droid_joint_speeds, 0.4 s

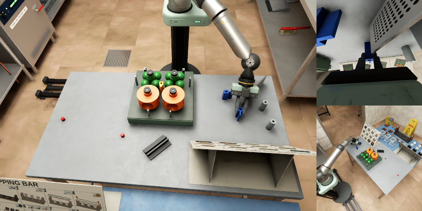R joints -17 71 26 53 -73 43 78, 786 311 46, 61 -9 -78, 14 99 0, 21. Torso joints 579. Base. Camera 1370 47 912, -56 -11 -82, -10 99 -7

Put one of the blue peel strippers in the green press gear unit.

[0.01, -0.12, -0.03, 0.11, 0.03, 0.07, 0.10, 0.90, 0.000, 0.000, 0.000, 0.000]
